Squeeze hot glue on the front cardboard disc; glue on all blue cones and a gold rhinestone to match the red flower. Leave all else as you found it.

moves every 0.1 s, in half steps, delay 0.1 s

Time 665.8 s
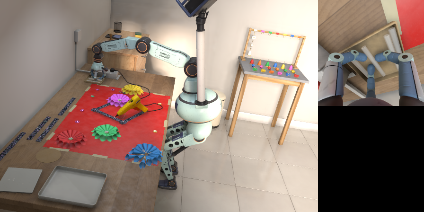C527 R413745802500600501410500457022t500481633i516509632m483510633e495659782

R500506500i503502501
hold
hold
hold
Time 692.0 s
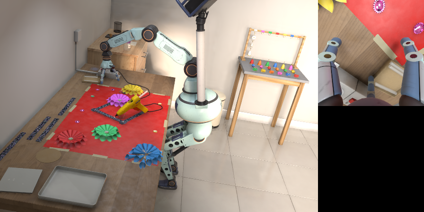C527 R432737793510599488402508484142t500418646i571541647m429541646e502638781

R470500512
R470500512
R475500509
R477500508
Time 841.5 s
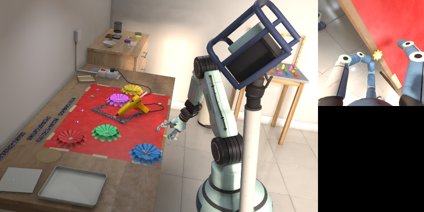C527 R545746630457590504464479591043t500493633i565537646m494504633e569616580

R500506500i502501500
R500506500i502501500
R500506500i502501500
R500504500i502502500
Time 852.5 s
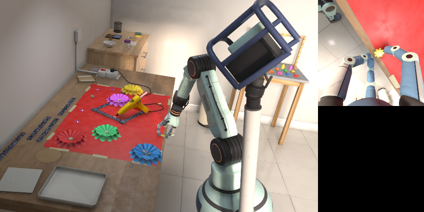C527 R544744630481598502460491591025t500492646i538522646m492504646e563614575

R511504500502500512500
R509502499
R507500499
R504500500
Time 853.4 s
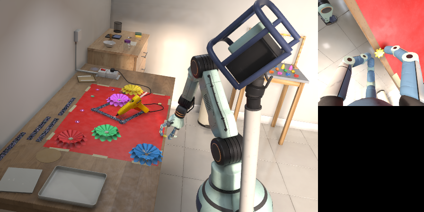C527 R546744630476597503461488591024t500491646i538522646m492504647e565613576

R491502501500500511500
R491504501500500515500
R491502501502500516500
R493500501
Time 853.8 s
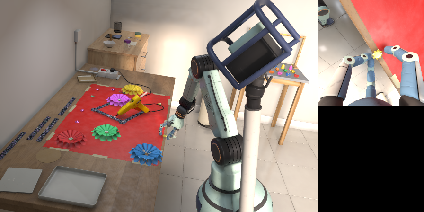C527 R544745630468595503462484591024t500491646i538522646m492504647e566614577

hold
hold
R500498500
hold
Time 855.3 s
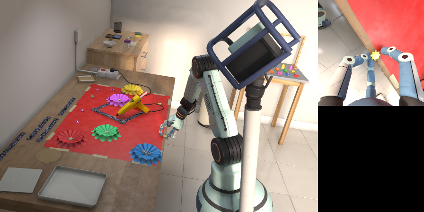C527 R544744630466594504463483591018t500491646i530517647m492504647e566614577

Ri495498499
hold
hold
Ri498499500
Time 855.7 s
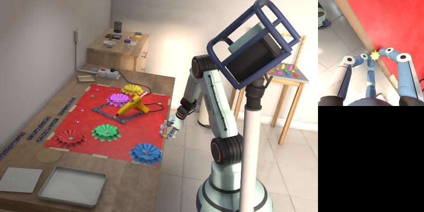C527 R544744630466594504463483591015t500491646i526515646m492504647e566614577

Ri497498500
Rt500501500
Ri498497501
Rt500502500i498497500
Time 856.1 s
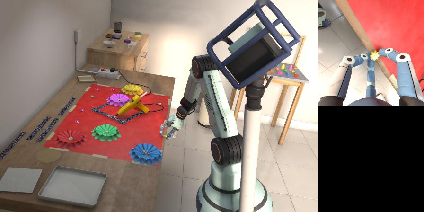C527 R544744630466594504463483591015t500491647i525515647m492504647e567614577

Rt500503500i498496500
Ri497496499
hold
Rt500501499i498497499
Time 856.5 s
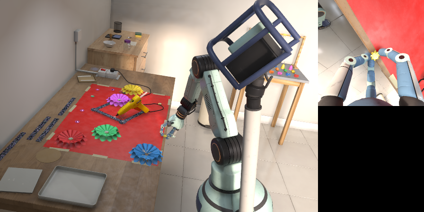C527 R544744630465594504463483591014t500493647i525514647m492505647e567614577

R498502499t500500498
R497500501500500496500t500498499i499497499
R497498501500498489500t500498499i499498499
R496496499498498482500
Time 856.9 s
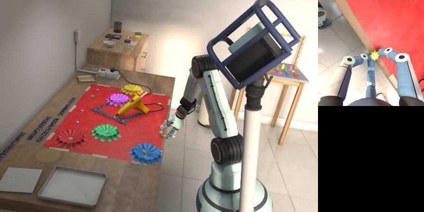C527 R543744630469595503462484591015t500491646i525514647m493504647e566614577

R496496499497500480500
R496496500498500482500t500501500i499500499
R497496501499500487500i499501500
Ri500502500
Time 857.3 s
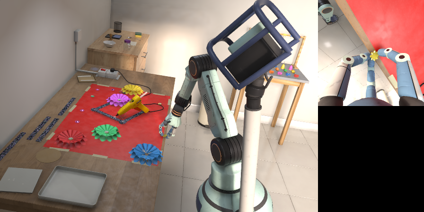C527 R543743630481598502460491591014t500491646i524513646m493504647e563613574

R500500500
R500500500
Ri501500501
hold
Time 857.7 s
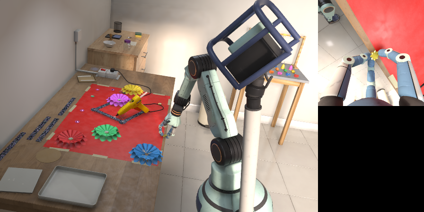C527 R543743630482598502460491591014t500491646i524515646m493504647e563613574

Rt500501500
Ri500499500
R500500500
hold
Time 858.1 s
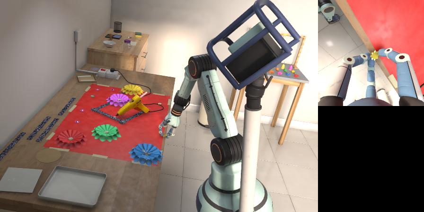C527 R543743630482598502460491591014t500491646i525514647m493504647e563613574

hold
hold
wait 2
Ri497498500
hold
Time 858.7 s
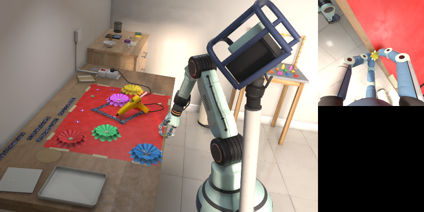C527 R543743630482598502460491591014t500492646i525514647m493504647e563613574

Ri496498500
R502500501i496498499
Ri495498499
Ri496499499
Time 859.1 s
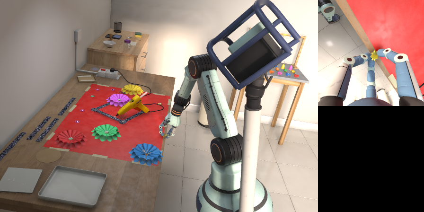C527 R543743630482598502460491591011t500492646i521512647m493504647e563613574

Ri499500500
Ri502501500
Ri504502501
Ri505502501
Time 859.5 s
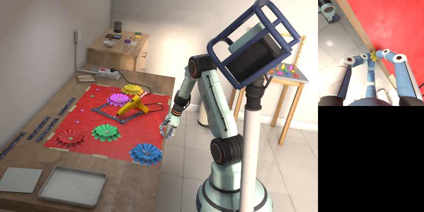C527 R543743630482598502460491591010t500491646i520512646m493504647e563613574

Ri502501500
Ri501500500
Ri499500500
hold
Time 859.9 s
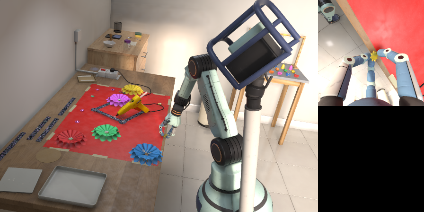C527 R543743630482598502460491591012t500491646i523513647m493504647e563613574

hold
R498498499499502491500i498499500
R496496500498502484500
R493494501497500480500
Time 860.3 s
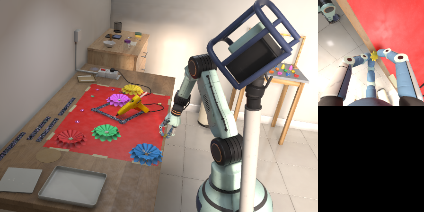C527 R543742630486599501460493591012t500491646i522513647m493504647e561614574

R493494501497500480500
R493496501498500482500i501500500
R491498501501500487500
R491498501
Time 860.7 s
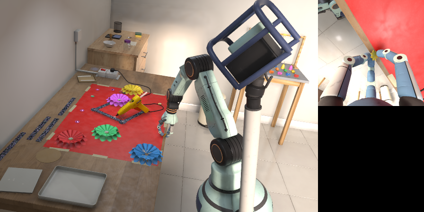C527 R542742630500600500460500591011t500491646i521512647m493504647e558615573

R491498501
R493500501
hold
hold
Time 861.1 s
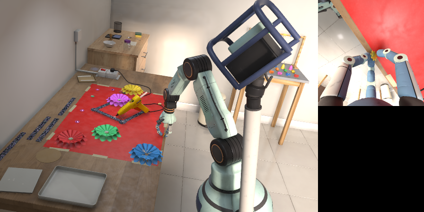C527 R540741631501600500460500591012t500491646i521512647m493504647e557615573

hold
hold
hold
R498500499498500499500
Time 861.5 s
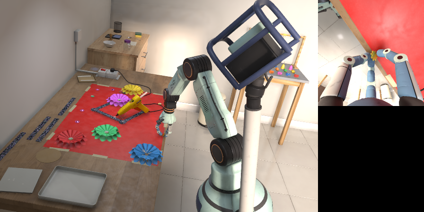C527 R540741631501600500460500591012t500491646i521512647m493504647e557615573

R494498498
R492498499499500497500
R491498501
R493500501
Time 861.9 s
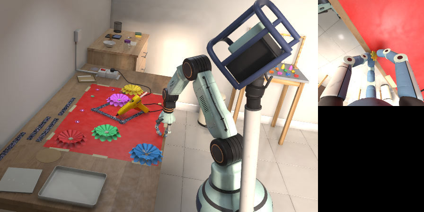C527 R539741630502600499460502591012t500491646i521512647m493504647e556616573

R496500500
R496500500
hold
hold
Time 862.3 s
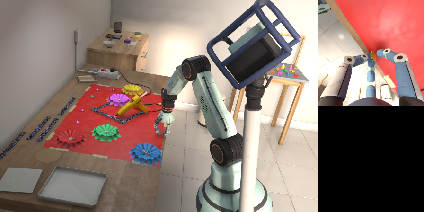C527 R538741631502600499460502591012t500491646i521512647m493504647e556616573

hold
hold
hold
hold
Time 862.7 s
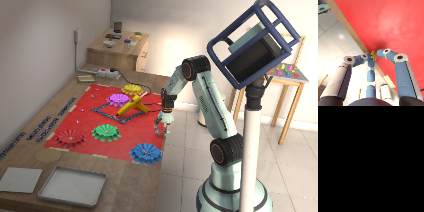C527 R538741631502600499460502591012t500491646i521512647m493504647e556616573

hold
Ri497499500
hold
hold
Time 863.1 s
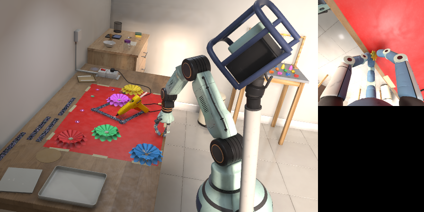C527 R538741631502600499460502591010t500491646i520512647m493504647e556616573

Ri498498500
Ri498498500
Ri498498500
Ri497499500
Ri497499500
Ri497499500
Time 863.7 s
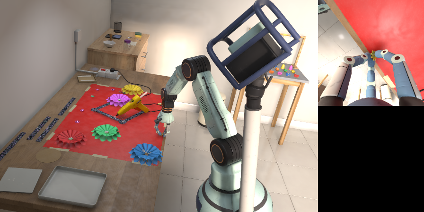C527 R538741631502600499460502591007t500491646i516509647m493504647e556616573

hold
Ri498498500
Ri498498500
Ri498498500
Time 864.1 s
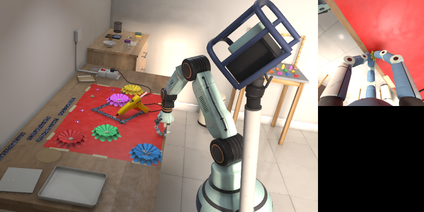C527 R538741631502600499460502591006t500491646i515508647m493504647e556616573

Ri497498500
hold
Ri497499500
Ri497499500
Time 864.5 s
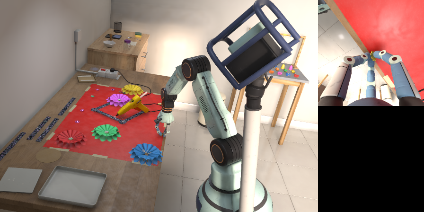C527 R538741631502600499460502591005t500491646i513507648m493504647e556616573

Ri497499500
Rt500501500
Ri497499500
Rt500502500m501499499
Rt500503500i497499500
hold
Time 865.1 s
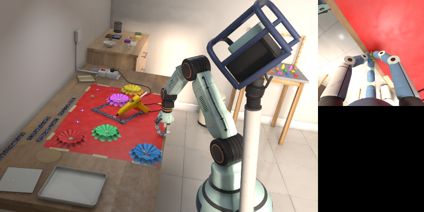C527 R538741630502600499460502591005t500492647i512507649m493504647e556616573

Rt500502499m501500499
R500498500t500500499
hold
R496494500i497499499m501499500
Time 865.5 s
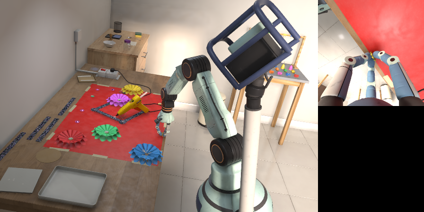C527 R538741630502600499460502591005t500492647i512508649m492505647e556616573

R493494501t500499499
R496496500m502498500
hold
Rt500501500m503498499
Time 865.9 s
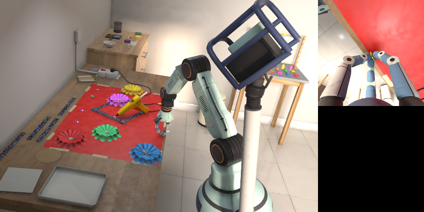C527 R537740630502600499460502591005t500491646i512507649m493503647e556616572

Rt500502500m504499498
R497500501
R492500503
R484500507
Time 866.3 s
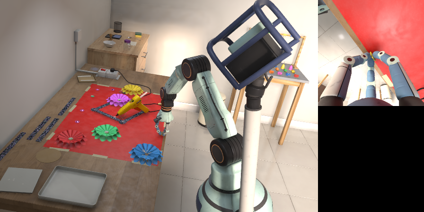C527 R536740631502600499460502591004t500491647i512507649m493504647e555616572

R464498516499502497500
R444498523500504496500
R433498527
R430498530499504497500
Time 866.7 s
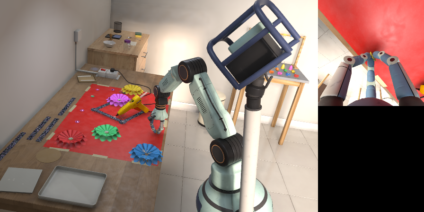C527 R526739635505600499461503592004t500491647i512507649m493504647e551621575

R430498530500504496500
R428498529500504496500
R430498530500504496500
R430498530500504496500
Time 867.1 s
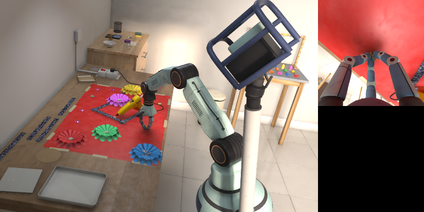C527 R510739642509600498464505593004t500491647i512507649m493504647e544632579

R430496530501504496500
R428496529501504498500
R430494530501504498500
R430494530500504496500
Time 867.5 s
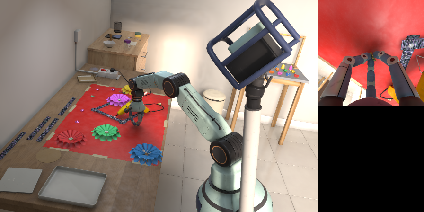C527 R495738649512599497468506594004t500491647i512508649m493504647e537648584

R445496523
R460500519
R474498511502502501500
R488500504
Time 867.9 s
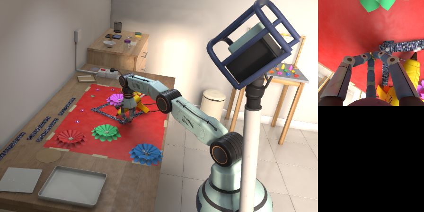C527 R486737652513599497469507595004t500491647i512508649m493504647e534671589

hold
hold
hold
R497500503501500503500
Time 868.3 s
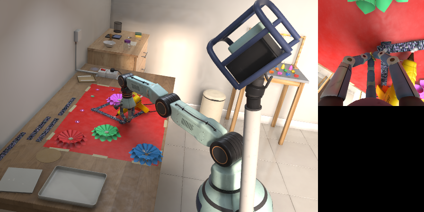C527 R485737653513599497470507595004t500491647i512508649m493504647e534673589

R490502504501502507500
R485502505503504514500
R482500508503504519500
R484498507503504514500
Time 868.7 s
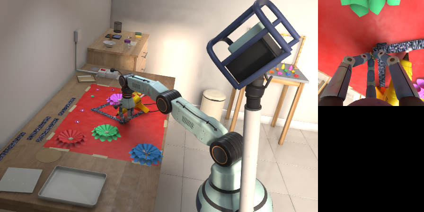C527 R482737654504600499471502596004t500491647i512508649m493504647e535665588

R487502506503502510500
hold
hold
hold
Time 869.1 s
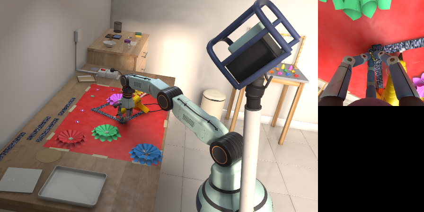C527 R480738654500600500472500596004t500491647i512508649m493504647e535663588

hold
R497500501
R497502501
R497506501500502500500
hold
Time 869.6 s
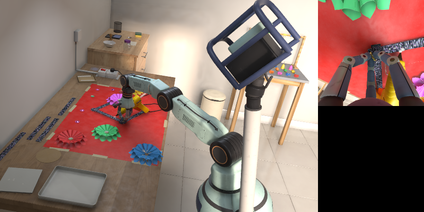C527 R480738655500600500472500596004t500491647i512508649m493504647e535665588

R500504500
R500504500
R500504500
R500504500
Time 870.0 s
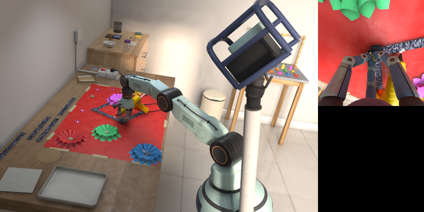C527 R480739655500600500473500596004t500491647i512508649m493504647e535665588

hold
R500500500
hold
hold
